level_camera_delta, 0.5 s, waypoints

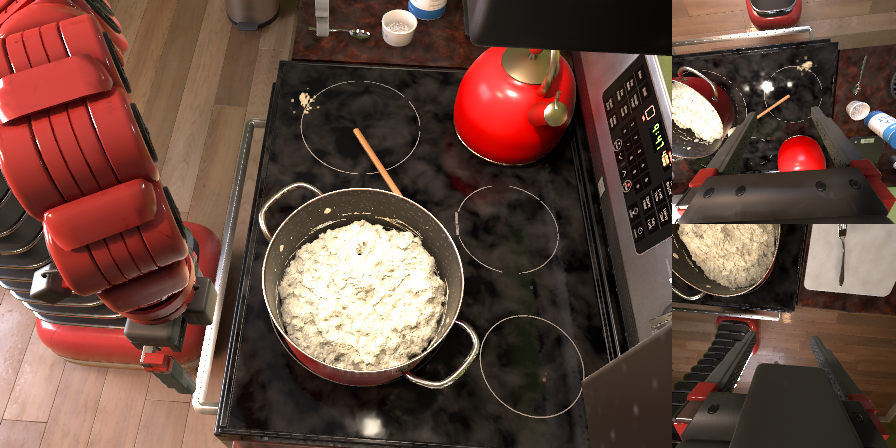R -145 565 182, 0 100 0, -7 0 -100, 80. L -14 564 695, 0 100 0, 7 0 100, 80. Camera 1784, 0 87 50, 100 0 0

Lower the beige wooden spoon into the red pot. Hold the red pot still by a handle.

R500560500500500500500 L500560500
